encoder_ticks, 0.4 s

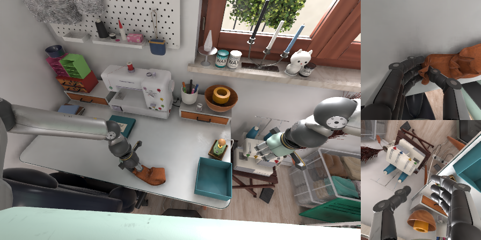R joints 107 72 -123 133 -70 -24 28, 424 -348 219, 28 -8 -96, -46 86 -21, 42, tips 0 -31 145, 23 29 147, 0 29 146, -23 29 147. L joints 79 47 -126 109 -47 -17 -151, 381 250 19, -3 -5 -100, -46 -89 6, 2, tips 0 16 145, 23 -1 146, 0 -4 147, -23 -1 146. Torso joints 809. Base. Head 3 53. Camera 128 3 778, 60 3 -80, 6 -100 0
3270,2867,651,3566,1254,1776,2369,42,0,-31,145,23,29,147,0,29,146,-23,29,147,2951,2585,610,3285,1508,1854,325,2,0,16,145,23,-1,146,0,-4,147,-23,-1,146,809,0,0,2048,2084,2647

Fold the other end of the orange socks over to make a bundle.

3270,2868,651,3566,1254,1777,2368,42,0,-31,145,23,29,147,0,28,146,-23,29,147,2966,2578,616,3321,1474,1823,375,0,0,8,142,23,1,145,0,2,145,-23,1,145,809,0,0,2048,2085,2647
